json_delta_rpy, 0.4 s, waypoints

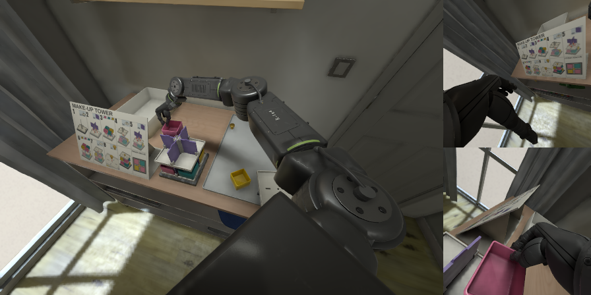R 688 -168 203, -10 15 -98, 80 60 1, 0, tips 12 34 104, 20 42 106, 5 44 105, -8 36 47, -18 35 43. L 504 265 367, 0 0 -100, -100 0 0, 81, tips 13 10 103, 18 -89 104, 3 -90 105, -11 -90 102, -24 -88 86. Base. Head -38 49. Camera 117 -47 646, 52 -40 -76, -61 -79 0

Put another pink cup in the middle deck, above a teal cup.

{"right": {"position": {"x": -13.2, "y": 1.1, "z": -7.1}, "rotation": {"roll": -0.3, "pitch": 0.9, "yaw": -8.0}, "thumb": {"thumb_x": 8.8, "thumb_y": 42.0, "thumb_z": -31.4}, "index": {"index_x": -7.0, "index_y": -22.2, "index_z": -12.7}, "middle": {"middle_x": -1.8, "middle_y": -20.2, "middle_z": -14.5}, "ring": {"ring_x": -0.1, "ring_y": 0.1, "ring_z": -0.2}, "little": {"little_x": 0.3, "little_y": 0.0, "little_z": 0.0}}, "left": {"position": {"x": -0.4, "y": -0.2, "z": 0.3}}, "base": {"forward": 0.0, "left": 0.1, "turn_left": 0.0}, "head": {"pan": 0.1, "tilt": 0.0}}
